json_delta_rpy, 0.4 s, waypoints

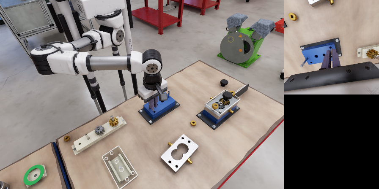R 634 -40 94, 0 0 -100, 2 -100 0, 6. Base. Camera 988 -297 615, -60 35 -72, 57 82 -7

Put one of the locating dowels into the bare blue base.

{"arm": {"position": {"x": 0.6, "y": 3.9, "z": -3.3}, "rotation": {"roll": 0.0, "pitch": 0.0, "yaw": 0.1}, "grip": 0.00}, "base": {"forward": -0.2, "left": -0.1, "turn_left": 0.0}}
